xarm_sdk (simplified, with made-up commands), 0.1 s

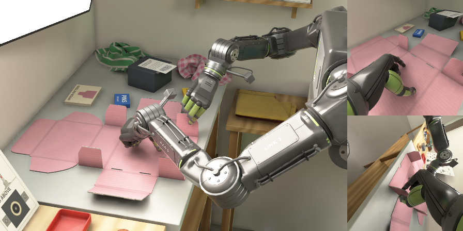R 419 -120 57, 43 -2 -90, 3 100 -1, 6, tips 15 27 124, 16 54 126, 6 44 74, -10 40 66, -21 39 60. L 536 -27 16, -21 -43 -88, -89 45 -1, 49, tips 18 -2 124, 17 -89 125, 7 -44 75, -10 -40 66, -22 -40 59. Base. Camera 232 1291 856, 15 -86 -48, -98 -19 3
right.set_servo_cartesian([419.0, -120.3, 57.2, -179.4, 25.4, 178.3])
right.set_gripper_position(55)
right.move_thumb(15.0, 27.5, 124.0)
right.move_index(16.3, 53.6, 125.7)
right.move_middle(6.5, 43.8, 74.1)
right.move_ring(-9.8, 40.3, 66.2)
right.move_little(-21.4, 39.2, 59.7)
left.set_servo_cartesian([535.8, -27.0, 15.6, -179.5, -28.5, -117.2])
left.set_gripper_position(437)
left.move_thumb(18.3, -1.9, 123.7)
left.move_index(16.6, -88.7, 125.1)
left.move_middle(6.5, -43.9, 74.5)
left.move_ring(-9.9, -40.3, 65.9)
left.move_little(-21.7, -39.6, 59.3)
base.move(0.0, 0.0, 0.0)

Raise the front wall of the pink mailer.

right.set_servo_cartesian([420.0, -120.6, 56.9, -179.5, 25.3, 178.3])
right.set_gripper_position(0)
right.move_thumb(16.0, 38.5, 122.0)
right.move_index(18.3, 43.6, 121.7)
right.move_middle(6.5, 43.8, 72.0)
right.move_ring(-9.8, 40.3, 64.2)
right.move_little(-21.4, 39.2, 58.7)
left.set_servo_cartesian([532.2, -26.9, -2.1, -180.4, -28.0, -116.6])
left.set_gripper_position(304)
left.move_thumb(12.3, -6.9, 124.7)
left.move_index(13.6, -89.7, 126.1)
left.move_middle(6.5, -43.8, 74.5)
left.move_ring(-9.9, -40.4, 66.6)
left.move_little(-21.5, -39.6, 59.4)
base.move(0.0, -0.1, 0.0)
